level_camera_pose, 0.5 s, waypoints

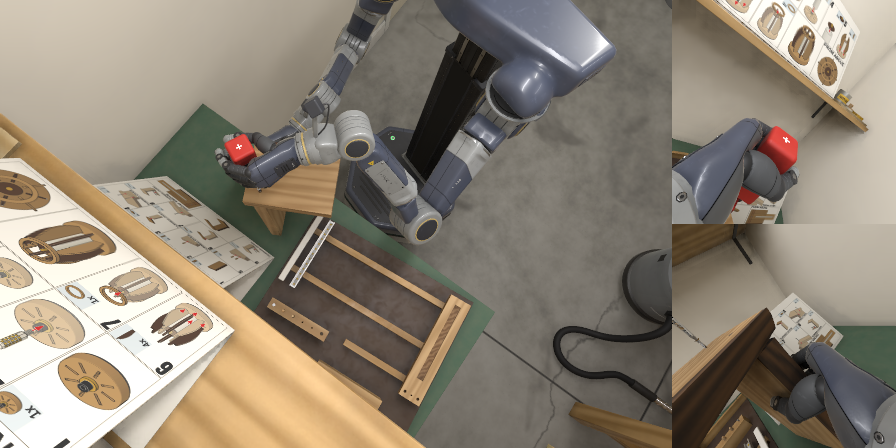R -164 1035 375, -9 32 -94, -100 -1 9, 22, tips 15 25 125, 21 62 125, 4 62 126, -13 62 123, -29 59 109. L -202 735 319, -88 25 41, 44 6 90, 8, tips 21 -29 122, 21 -58 122, 4 -47 122, -12 -52 121, -27 -69 109. Base. Camera 2103, 0 97 24, 100 0 0
R459759344491532406400499509022t500500500i500500500m500500500r500500500l500500500 L449684330412525541544506590008t500500500i500500500m500500500r500500500l500500500 B500500500

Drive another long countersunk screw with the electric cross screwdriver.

R459759344492532406400500509007t504539483i499484494m501492497r501496499l500496499 L449687329413525542544504590000t497477492i499510497m500501499r501503499
